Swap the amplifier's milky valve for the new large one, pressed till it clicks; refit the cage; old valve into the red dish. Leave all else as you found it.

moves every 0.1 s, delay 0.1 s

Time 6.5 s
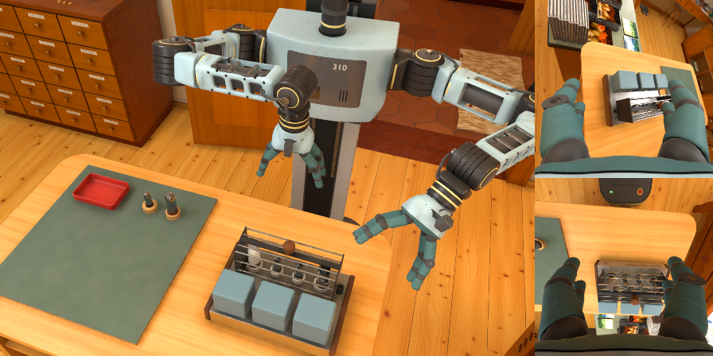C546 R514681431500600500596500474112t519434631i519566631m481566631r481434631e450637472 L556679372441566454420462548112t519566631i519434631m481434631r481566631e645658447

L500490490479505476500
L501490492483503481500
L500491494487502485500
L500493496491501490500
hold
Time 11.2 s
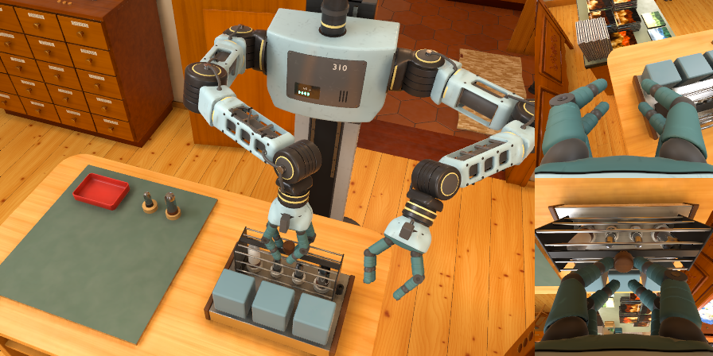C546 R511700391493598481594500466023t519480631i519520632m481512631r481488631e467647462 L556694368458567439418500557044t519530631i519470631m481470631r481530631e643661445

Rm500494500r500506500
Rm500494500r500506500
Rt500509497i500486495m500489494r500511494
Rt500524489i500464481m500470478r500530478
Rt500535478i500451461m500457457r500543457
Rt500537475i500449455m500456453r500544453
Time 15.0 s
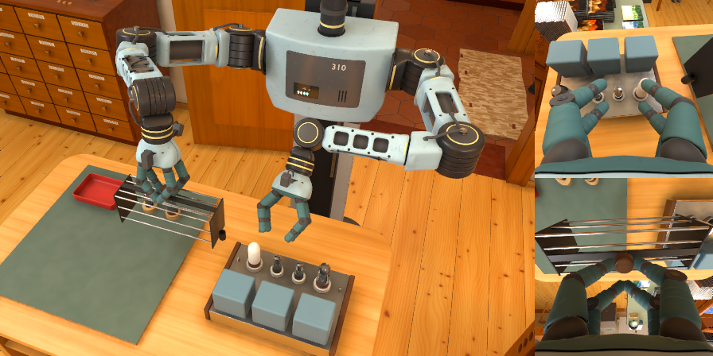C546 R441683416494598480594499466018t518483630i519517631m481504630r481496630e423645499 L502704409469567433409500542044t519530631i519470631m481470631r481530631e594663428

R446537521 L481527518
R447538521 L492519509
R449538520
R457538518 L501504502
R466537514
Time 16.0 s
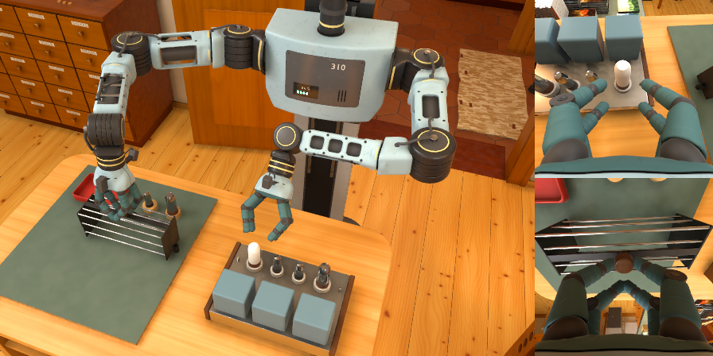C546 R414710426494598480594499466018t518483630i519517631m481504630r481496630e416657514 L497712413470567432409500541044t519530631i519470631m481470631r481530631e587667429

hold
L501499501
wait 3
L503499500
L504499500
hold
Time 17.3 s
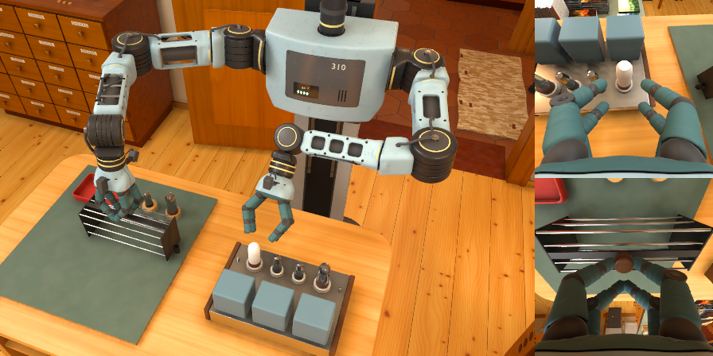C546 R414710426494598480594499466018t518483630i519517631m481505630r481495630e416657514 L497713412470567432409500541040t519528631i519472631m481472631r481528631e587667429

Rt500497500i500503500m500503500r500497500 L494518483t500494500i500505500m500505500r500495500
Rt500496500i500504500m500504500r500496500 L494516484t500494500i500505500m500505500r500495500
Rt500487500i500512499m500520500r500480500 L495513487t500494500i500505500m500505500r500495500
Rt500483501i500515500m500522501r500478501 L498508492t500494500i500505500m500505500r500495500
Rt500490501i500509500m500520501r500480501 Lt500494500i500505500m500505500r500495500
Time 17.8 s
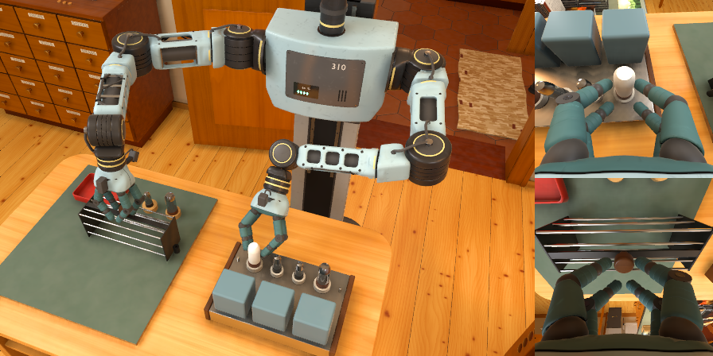C546 R414710426494598481594499466041t518471630i519528631m481520631r481480631e416657514 L494719406470567432409500541025t519520632i519479631m481479631r481521631e586670429

R502499501t500498500 L501501499t500500499i500502500m500505500r500495500
Rt500503500 Lt500500499i500499500m500505500r500495500
Lm500505500r500495500
Lm500505500r500495500
Lm500505500r500495500
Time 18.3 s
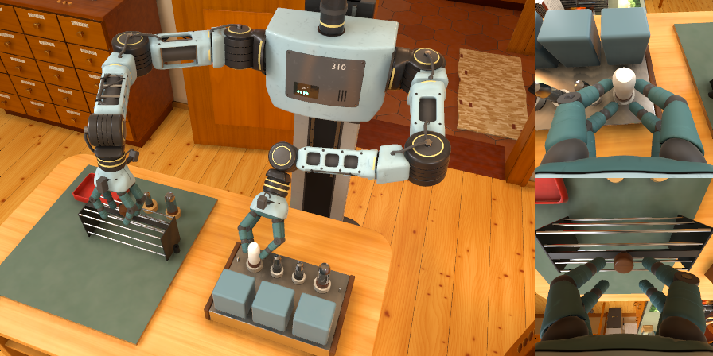C546 R414710426494598481594500466046t518469631i519532631m481530631r481470631e416657513 L494719406470567432409500541025t519520631i519478631m481486631r481514631e586670429

Lt500499500m500505500r500495500
Lm500505500r500495500
Li500501500m500505500r500495500
Lm500505500r500495500
Lm500505500r500495500
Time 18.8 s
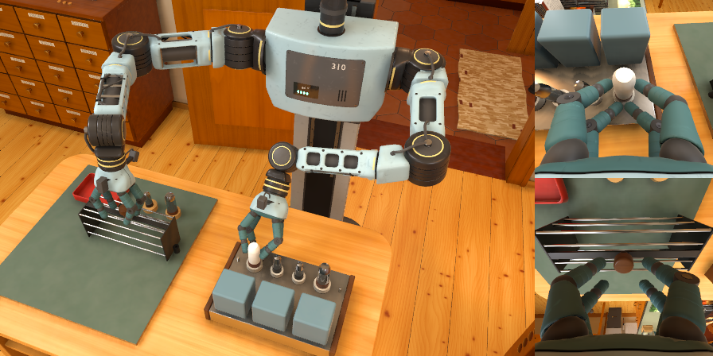C546 R414710426494598481594500466046t518469631i519532631m481530631r481470631e416657513 L494719406470567432409500541025t519520631i519479631m481492631r481507631e586670429

Lt500485494i500523491m500520489r500480489
Lt500471485i500541475m500537470r500463470
Lt500462475i500550458m500545451r500455451
Lm500543452
Lt500464477i500549458m500544453
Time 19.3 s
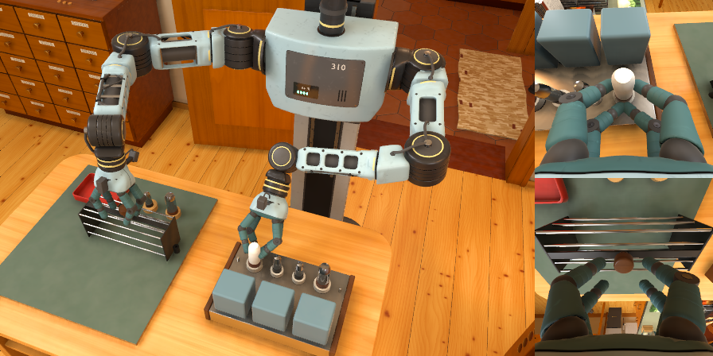C546 R414710426494598481594500466046t518469631i519532631m481530631r481470631e416657513 L494719405470567432409500541019t519517629i519482630m481496630r481504630e586670429

Lm500543453
hold
hold
R503500500
R503500499 L501500501
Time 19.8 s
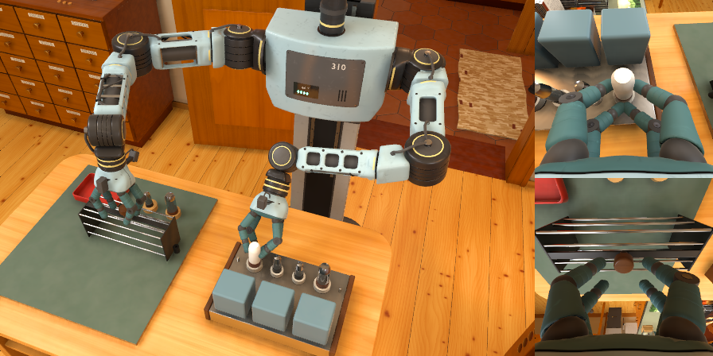C546 R414710426494598481594499466046t518469631i519532631m481530631r481470631e416657513 L494719406470567432409500541019t519517629i519482630m481496630r481504630e586670429

hold
hold
hold
hold
R502489501e501493499 L501497500
R504480503e500493502 L501493500t500465478i500550457
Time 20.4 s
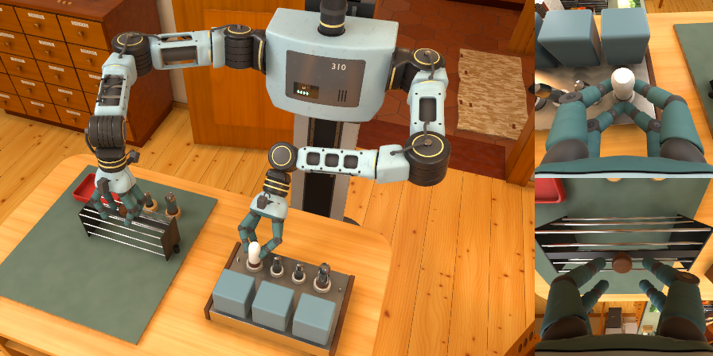C546 R414710426494598481594500466046t518469631i519532631m481530631r481470631e416657513 L494719406470567432409500541019t519517629i519482631m481496630r481504630e585670429

R513476513e499492508 L501490500
R524481524 L501488501
R535493534 L502487502
R541505540 L502484501
R542516540 L501478501
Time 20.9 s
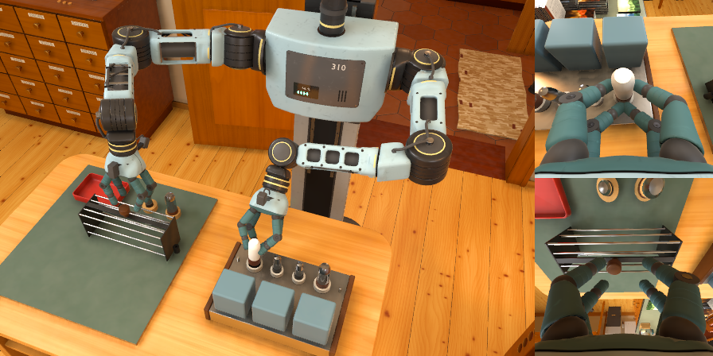C546 R423705434493598480594500466046t518469631i519532631m481530631r481470631e415656521 L494715406470567432409500541019t519517629i519482631m481496630r481504630e586668429

R539522537 L501470500
R531524530 L501460500
R523521523 L501454500
R515513514 L501456501
L501464501
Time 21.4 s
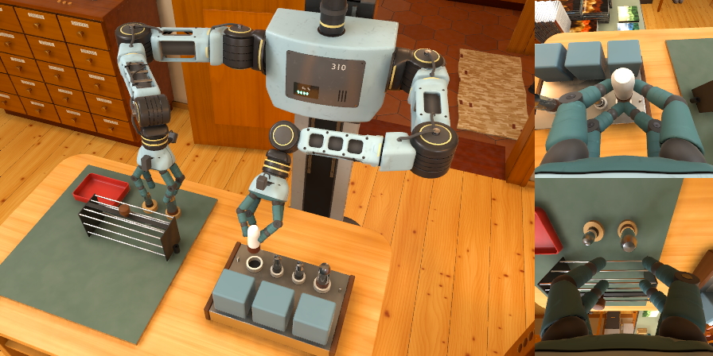C546 R435713445493598480594500466046t518469631i519532631m481530631r481470631e414659529 L494700406470567432409500541019t519517629i519482631m481496630r481504630e586662429

R504502503 L501476501
hold
hold
hold
hold
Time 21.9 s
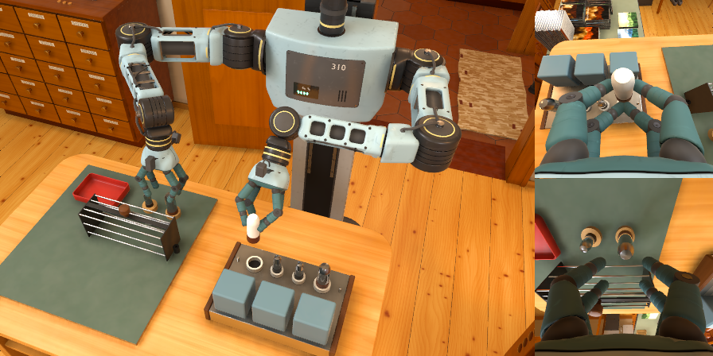C546 R435714446494598481594500466046t518469631i519532631m481530631r481470631e414659529 L494694406470567432409500541019t519517629i519482631m481496630r481504630e586659429

hold
R502506499t500505500i500495500m500495500r500505500 L510500496499501500500
R503514498 L520500490499502500500
R503522498t500505500i500495500m500495500r500505500 L534500481500503500500
R503525499t500505500i500495500m500495500r500505500 L545499474500504500500
R503523500t500505500i500495500m500495500r500505500 L553499470500504501500
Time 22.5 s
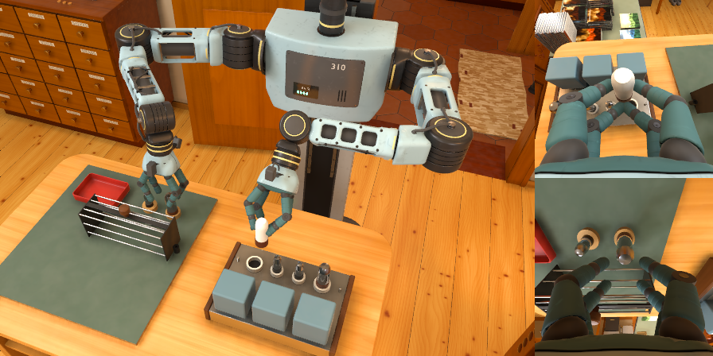C546 R436719445494598481594500466036t518475631i519527631m481525631r481475631e414660528 L502695400468567433410500543019t519517629i519482631m481496630r481504630e596659428

R502519501t500505500i500495500m500495500r500505500 L557499468500505500500
Rt500505500i500495500m500495500r500505500 L559499467500505500500t500465479i500550456
R501506501t500505500i500495500m500495500r500505500 L559499466500505500500
Rt500505500i500495500m500495500r500505500 L560499466500505500500
Rt500499500i500501500m500495500r500505500 L560499466500505500500
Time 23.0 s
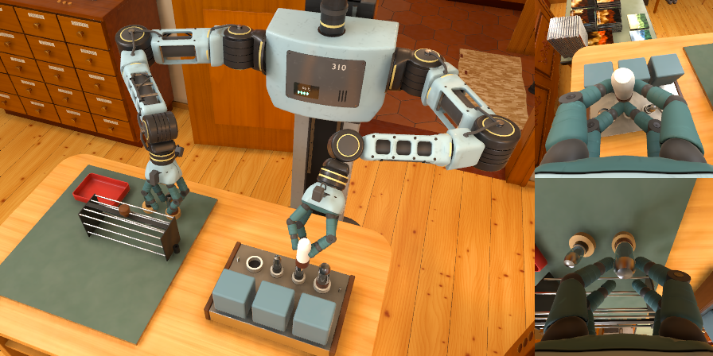C546 R436724445494598481594499466024t518481631i519521631m481518631r481482631e414661528 L525694387463567436413500550019t519517629i519482630m481496630r481504630e621661432

Rt500499500i500501500m500495500r500505500 L560499466500505500500
Rm500495500r500505500 L560499466500504500500e543499524
Rm500495500r500505500 L557499467500504500500
Rm500495500r500505500 L553499470500504500500
Rm500495500r500505500 L544499475499503500500
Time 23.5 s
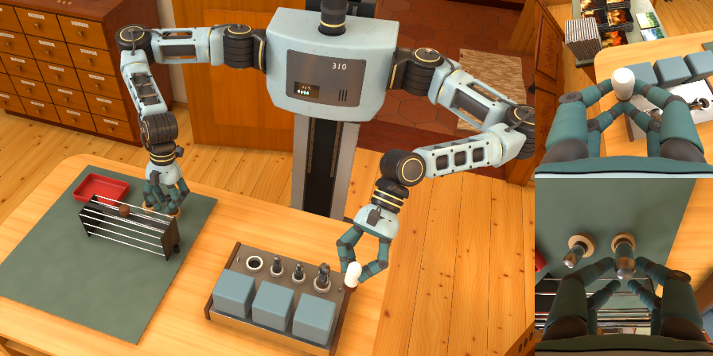C546 R436725445494598481594500466026t518480631i519522631m481511631r481489631e414660527 L547694373459567439417500555019t519517629i519482630m481496630r481504630e638661442

Rm500495500r500505500 L533499482499503500500
Rm500495500r500505500 L520499489
Rt500507497i500488496m500490495r500510495
Rt500523490i500466483m500471480r500529480
Rt500533480i500453466m500459461r500541461
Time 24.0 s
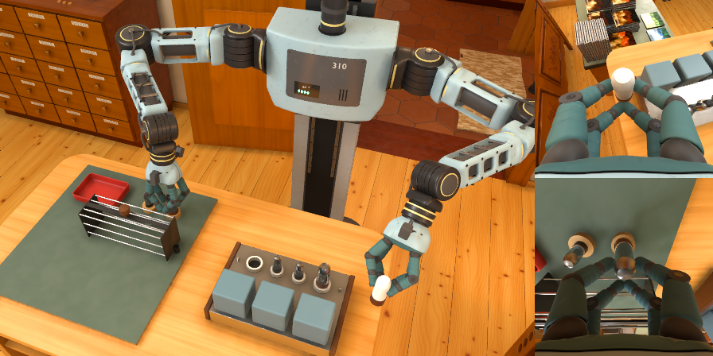C546 R436725445493598481594500466020t518482630i519519630m481505630r481495630e414660527 L556694368457567439418500558019t519517629i519482630m481496630r481504630e643661445

Rt500532481m500460462r500540462
Ri500454465m500460461r500540461
R501495501t500531481i500453463m500459459r500541459
R501487501t500532481i500452462
R504476498t500532480i500452461m500458457r500542457
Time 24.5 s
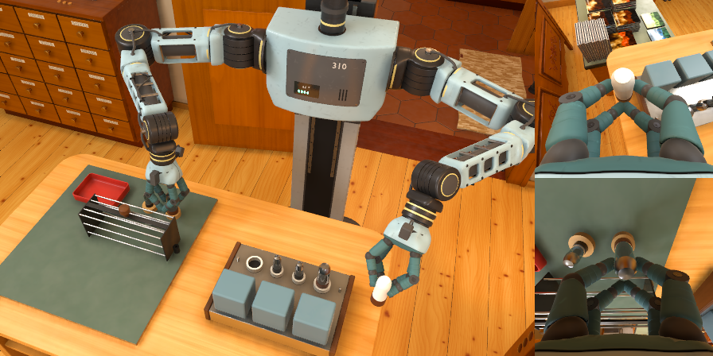C546 R436723445493598481594500466018t518484629i519519630m481504630r481496630e414660527 L556694367457567439418500558019t519517629i519482630m481496630r481504630e643661445

R509465493500501500500t500533479i500451459m500458456r500542456
R521463483500502500500m500457455r500543455
R534469472500503500500i500450457m500457454r500543454 L501500501
R545477463500503500500e510486443
R552483458500504500500e516484436 Li500550455
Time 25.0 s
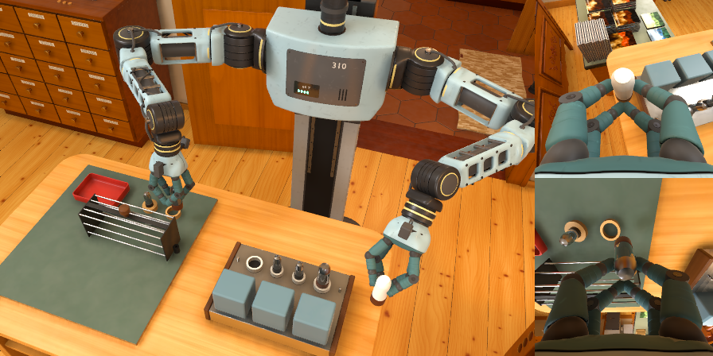C546 R445711437493598481593500464018t518484629i519519630m481504629r481496629e415657516 L556694368457567439418500557019t519517629i519482630m481496630r481504630e642661445

R554486457499504500500e522484435
R555487457499504500500
R554487456499504500500
R555488456499504500500
R555489456499504500500
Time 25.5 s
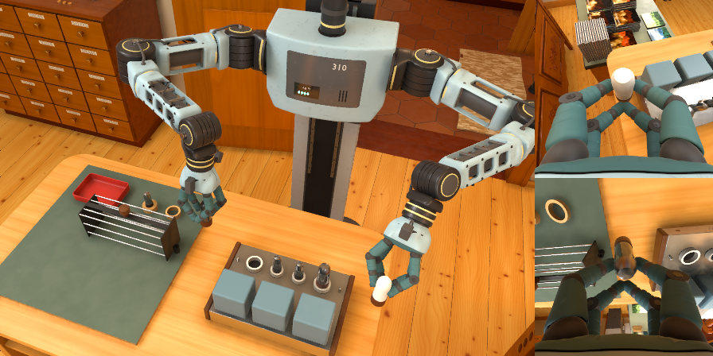C546 R466706419491598482591500458018t518484629i519519630m481504629r481496629e426651491 L556694368457567439418500557019t519517629i519482630m481496630r481504630e643662445

R555489456499504500500e547492447
R553491457e550493452
R551493459499503499500
R542500466499503499500
R529510477
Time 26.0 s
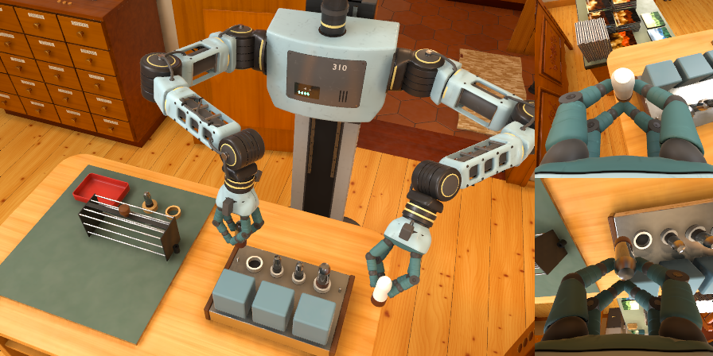C546 R487703401490598483589500454018t518484629i519519630m481504629r481496629e445649472 L556695367457567439418500557019t519517629i519482630m481496630r481504630e643662445

R516514487
R506512495
hold
R499502501499500500500
hold
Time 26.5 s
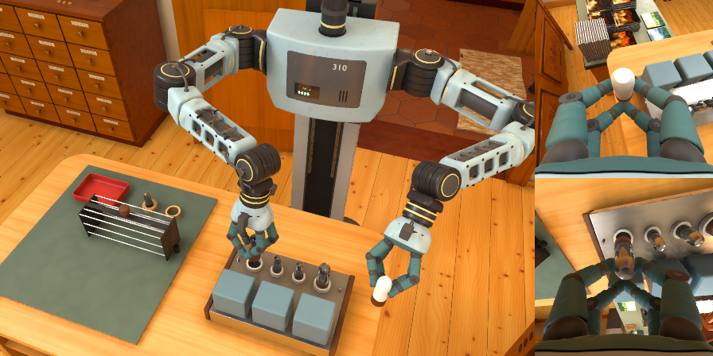C546 R491707398491598482588500453018t518484629i519519630m481504629r481496629e449651469 L556694367457567439418500558019t519517629i519482630m481496630r481504630e643662445

Lt500466480i500550454
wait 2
R498499502
hold
R498499502
hold
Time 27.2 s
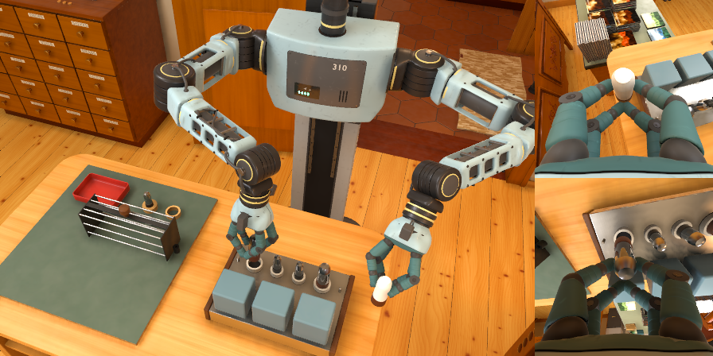C546 R491707398490598482588500453018t518484629i519519630m481504629r481496629e449651469 L556695367457567439418500558019t519517630i519482630m481496630r481504630e643662445

hold
hold
R498504501500500497500
R497508500500500494500
R497512500500500494500
R499514501
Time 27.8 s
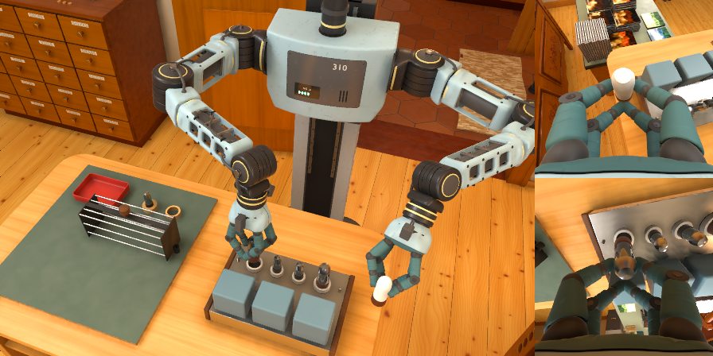C546 R490709398495598482588496453018t518484629i519519630m481504629r481496629e447653470 L556694367457567439418500558019t519517630i519482630m481496630r481504630e643662445

R499513501
R500513502
R500512502
R499511502
R499510501
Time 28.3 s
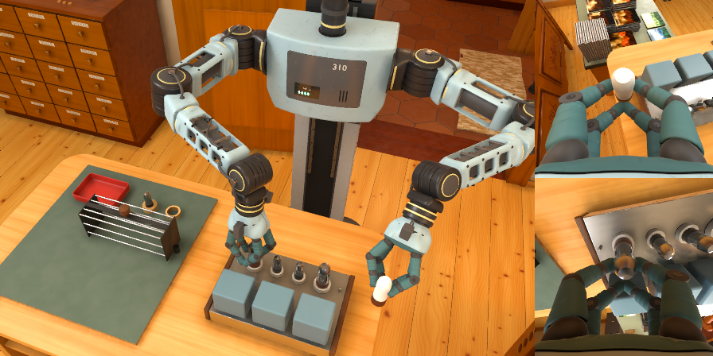C546 R490714398496598482588495453018t518484629i519519630m481504629r481496629e447655470 L556694367457567439418500558019t519517630i519482630m481496630r481504630e643662445

R499511501
R499513501t501533480i499450456
R499515501t501534478i500451458
hold
hold
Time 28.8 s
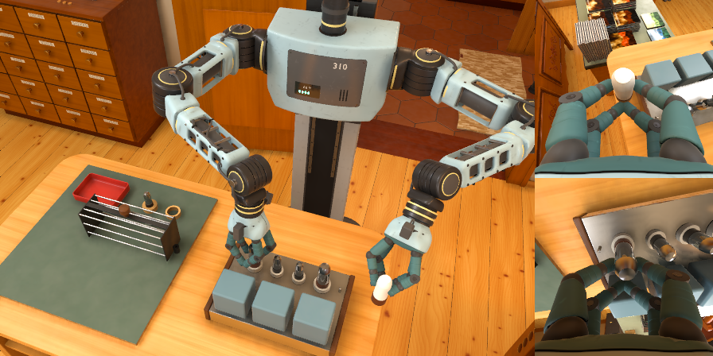C546 R490715398497598482588494453017t518486628i519519630m481504629r481496629e447656469 L556694368457567439418500558019t519517630i519482630m481496630r481504630e642662445

R500508501
R500503501t500532480e501497500
R500499501 L500499500
R500495502
hold
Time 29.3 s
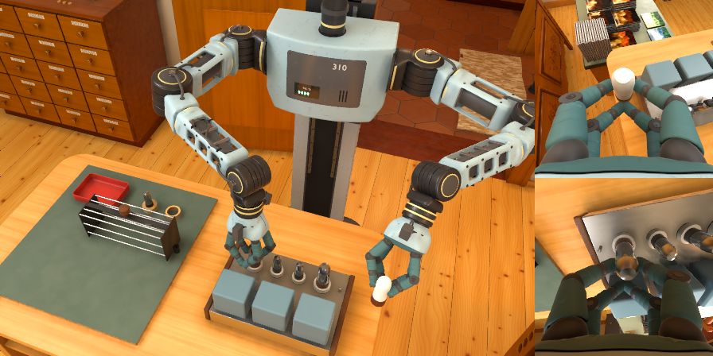C546 R490715397497598482588495453017t518486628i519520630m481504629r481496629e447655469 L556695367457567439418500558019t519517630i519482630m481496630r481504630e643662445

hold
hold
R501497502t500526486i500457472m500463468r500537468
R501498502t500509496i500483494m500485492r500515492
Rt500499500i500501500m500501500r500499500
Rt500497500i500503500m500503500r500497500
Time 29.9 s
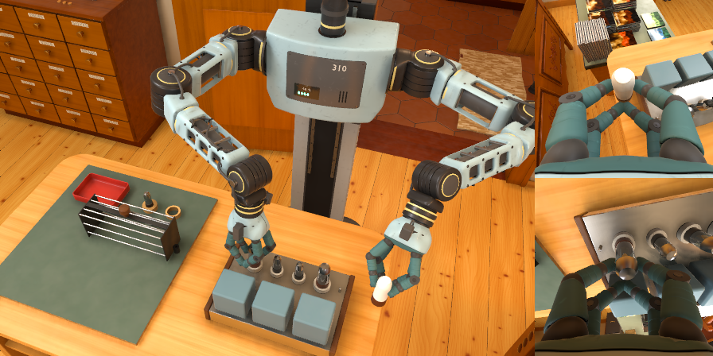C546 R490714397496598482588495453019t518485628i519520631m481505630r481495630e447655470 L556694367457567439418500558019t519517630i519482630m481496630r481504630e643662445

Rt500496500i500505500m500505500r500495500
R500497502t500485501i500514499m500521500r500479500
R499489502t500481502i500512500m500521501r500479501
R498478501t500487502i500506500m500518501r500482501
R496465502t500499501i500499500
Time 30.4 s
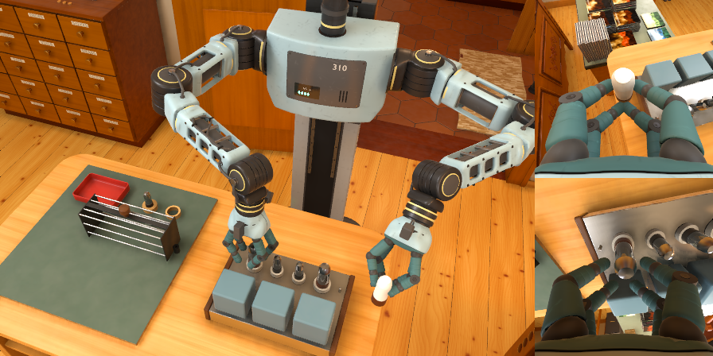C546 R490712398496598482588495453048t518468630i519532631m481523631r481477631e447654470 L556694367457567439418500558019t519517630i519482630m481496630r481504630e643662445

R491457504
R476462510500499500500m500502500r500498500
R459474516500498501500e474489521
R444487521500497501500e464494530
R437496524500496502500 Lt500466481i500549453
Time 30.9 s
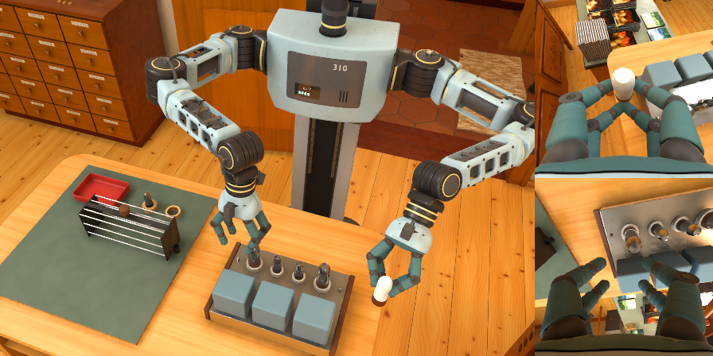C546 R482699400496598481589495454045t518470631i519531631m481529631r481471631e439649476 L557694367457567439418500558019t519517630i519482630m481496630r481504630e643662445

R435500525500496501500
R434502526500496502500
R434502525
R434502525501497502500 Lt500464479i500547456
R435502525501497502500e477504538
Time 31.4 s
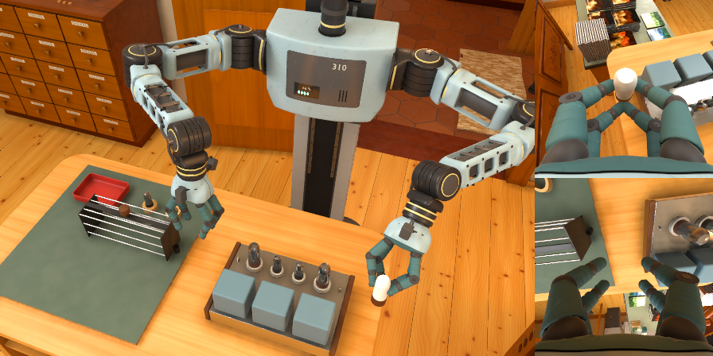C546 R456699410495598480591496459044t518470631i519530631m481530631r481470631e425651492 L556694368457567439418500558019t519519631i519484629m481496630r481504630e643662445

R435502525500496502500
R435502525500496502500
R435502525500497502500
R438502524500497502500
R442502523500497502500
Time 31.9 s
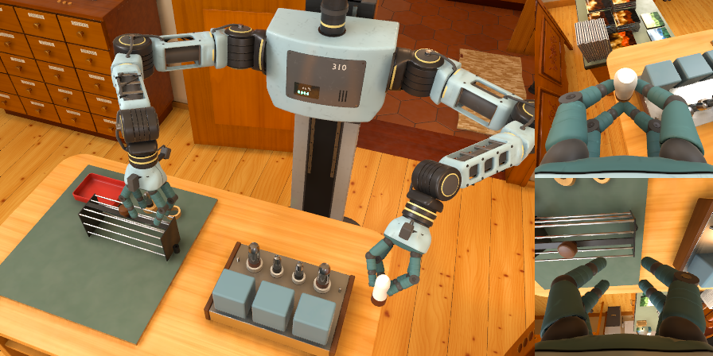C546 R430700420494598480593498463044t518470631i519530631m481530631r481470631e418654507 L556694368457567439418500558019t519519631i519484629m481496630r481504630e643662445

R452501519
R464500515
R478500509500499501500
Lt500463478
hold
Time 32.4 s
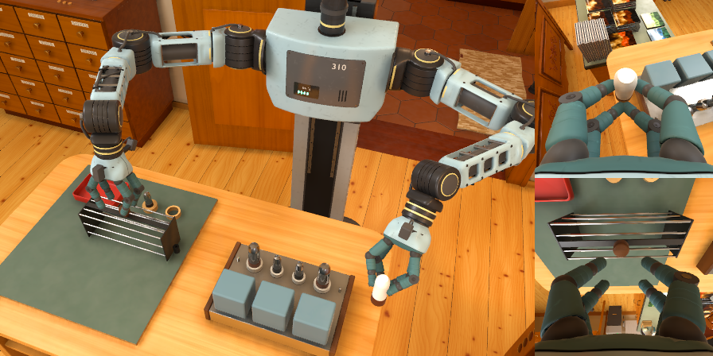C546 R413701426494598480594499466044t518470631i519530631m481530631r481470631e416655513 L556694368457567439418500558019t519519631i519484629m481496630r481504630e643662445

hold
R500499501
hold
R501502501t500505500i500495500m500495500r500505500
R503508500
R504515500m500495500r500505500
R503520500t500505500i500495500m500495500r500505500
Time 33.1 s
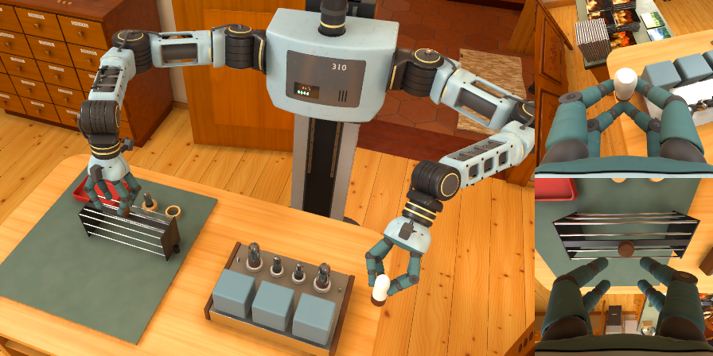C546 R413702426493598480594500466037t518474631i519527631m481526631r481474631e416656513 L556694368457567439418500558019t519519631i519484629m481496630r481504630e643662445

R502521501t500505500i500496500m500495500r500505500
R501518501i500496500m500495500r500505500
R501513501t500505500i500496500m500495500r500505500
Rt500504500i500496500m500495500r500505500
Rt500504500i500496500m500495500r500505500
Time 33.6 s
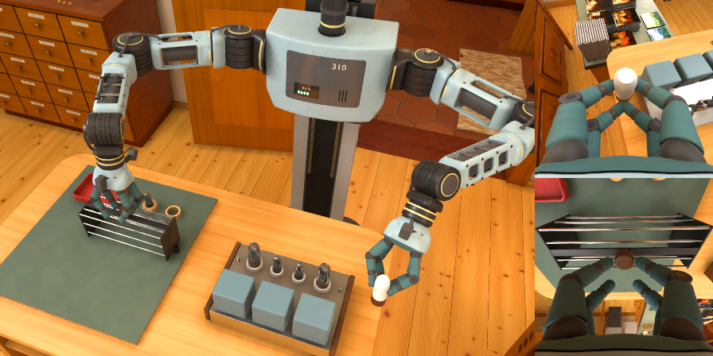C546 R413709426493598480594499466025t518480631i519522631m481520631r481481631e416658514 L556694368457567439418500558019t519519631i519484629m481496630r481504630e643662445

Rt500499500i500496500m500495500r500505500 Lt500463477i500547457
Rt500499500i500501500m500495500r500505500
Rm500495500r500505500
Rm500495500r500505500
Rm500495500r500505500
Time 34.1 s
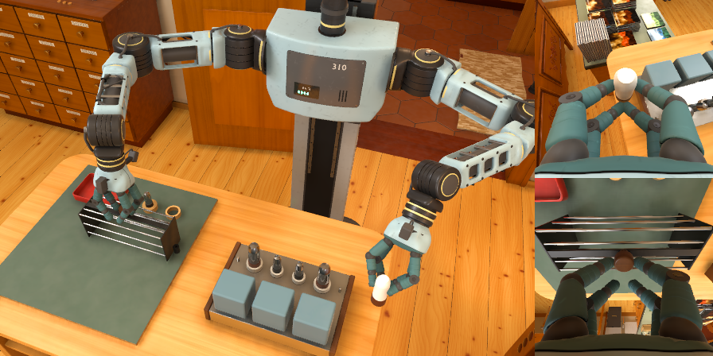C546 R413710426493598480594500466025t518480631i519521631m481513631r481487631e416658513 L556694368457567439418500558019t519519630i519484629m481496630r481504630e643662445

Rm500495500r500505500
Rm500495500r500505500
hold
Rt500516494i500477491m500479488r500521488
Rt500505500i500496500m500497500r500503500
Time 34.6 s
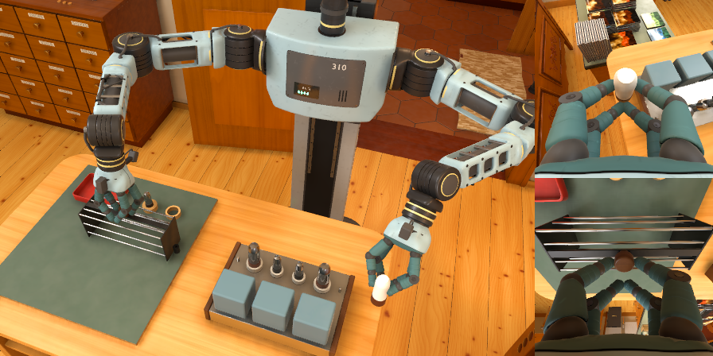C546 R413710426493598480594499466024t518480631i519521631m481507631r481493631e416658514 L556694368457567439418500558019t519519630i519484629m481496630r481504630e643662445

Rt500504499i500494499m500493497r500507497
Rt500518492i500472487m500472482r500528482
Rt500531481i500454467m500457460r500543460
Rt500536475i500450457m500454449r500546449
Rt500534476m500455450r500545450 Li500547458
R502499502t500534477m500454450r500546450
R503498501
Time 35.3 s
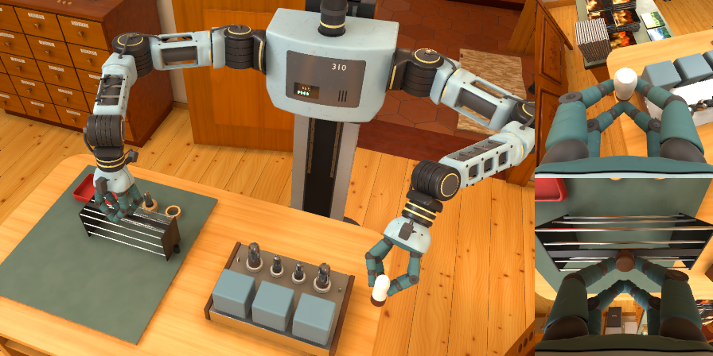C546 R413710426494598480594499466017t518485629i519518630m481504630r481496630e416658514 L556694368457567439418500558019t519519630i519484629m481496630r481504630e643662445

hold
hold
hold
hold
R501491501e501494497
R502481501
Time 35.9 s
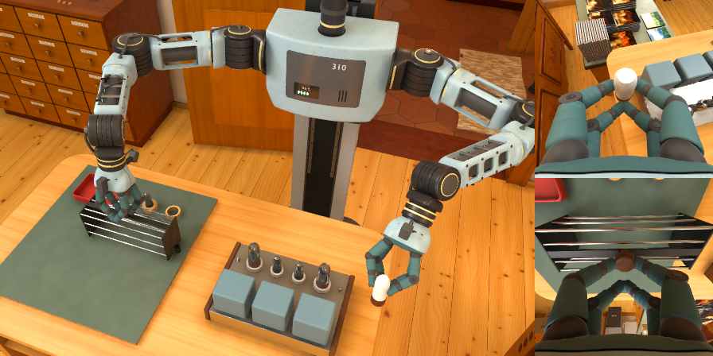C546 R414710425494598480594499466017t518485629i519518631m481504630r481496630e416658514 L556694368457567439418500558019t519519630i519484629m481496630r481504630e643661445

R509468499
R519458495
R534455490
R546457485
R555460482
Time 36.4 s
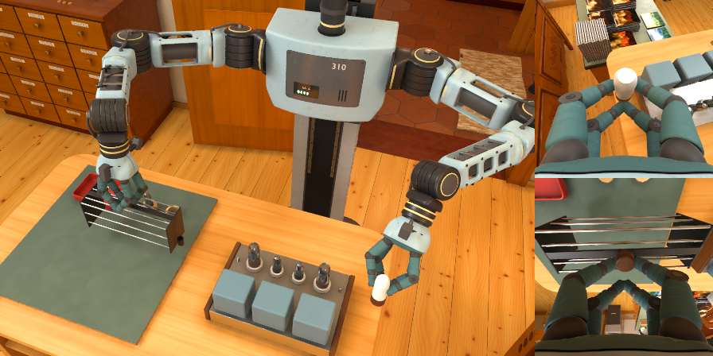C546 R422695422493598480594499466017t518485629i519518631m481504630r481496630e417653509 L556694368457567439418500557019t519519630i519484629m481496630r481504630e643661445

R559462481e516480466
R560463481t501533478i500450456e519478465
R560463481
R560464481
R561466481 Lt500463476i501547459
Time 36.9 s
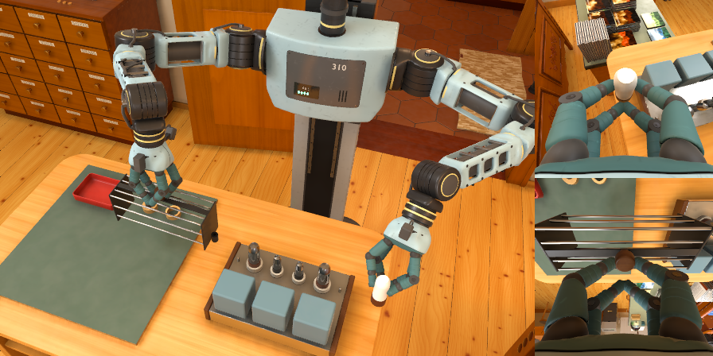C546 R446681414493598480594500466017t519485629i519518631m481504630r481496630e425645495 L556694368457567439418500557019t519519630i519484629m481496630r481504630e643661445

R563470480
R564475480e537481462
R566481479e541483463
R567486479e544486464
R568491479e548490464
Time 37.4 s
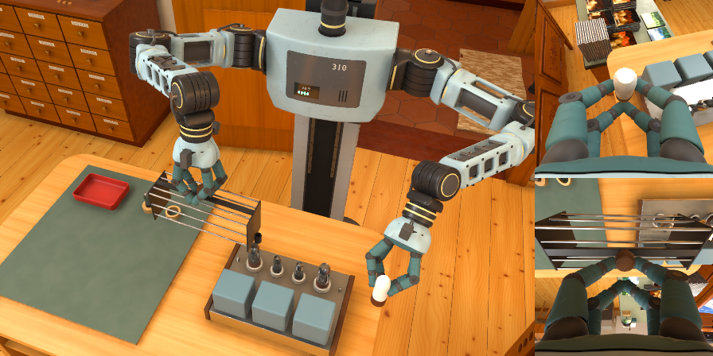C546 R471672405493598480594500466017t519485629i519518631m481504630r481496630e439638480 L556694367457567439418500557019t519518630i519483629m481496630r481504630e643662445

R568495478e551493466
R568498478e555495469
R567499478e559497472
R565499480e562499475
R560501482e562501479
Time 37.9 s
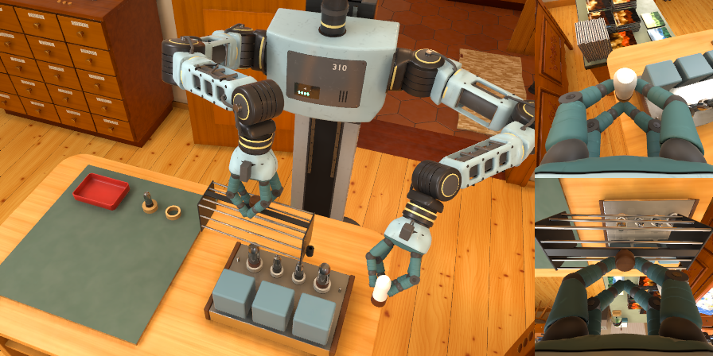C546 R498671395493598481594500466017t519485629i519518631m481504630r481496630e461635468 L556694367457567439418500557019t519518630i519483629m481496630r481504630e643662445

R546507486
R530512491
R514511496
hold
hold
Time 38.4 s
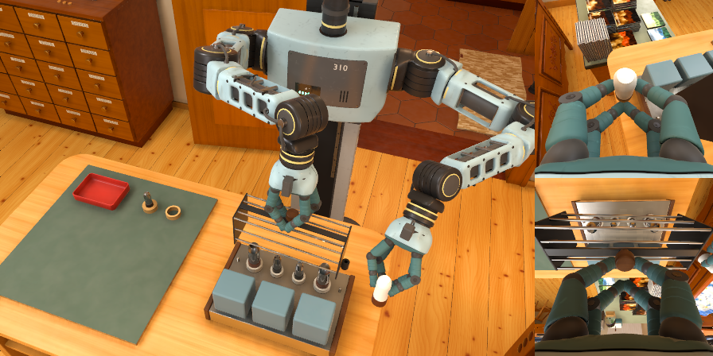C546 R511674390493598480594500466017t519485629i519518631m481504630r481496630e473637464 L556694367457567439418500558019t519518630i519483629m481496630r481504630e643661445

Rt499533479i500450455 Li501547460
R500499502
hold
R499503502
R497511503500499499500
